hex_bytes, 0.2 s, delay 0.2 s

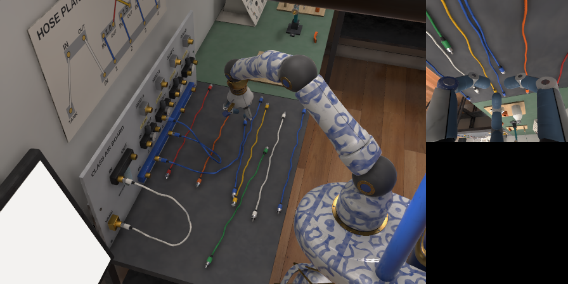R 99 1118 1212, 14 96 24, -43 -15 89, 27, tips 0 -21 132, 18 11 132, -19 10 133. Base. Camera 2029, -1 72 69, 100 1 0

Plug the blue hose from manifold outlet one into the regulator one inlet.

7F582098D8127ED80FCF5800800800800800800800800800800800800
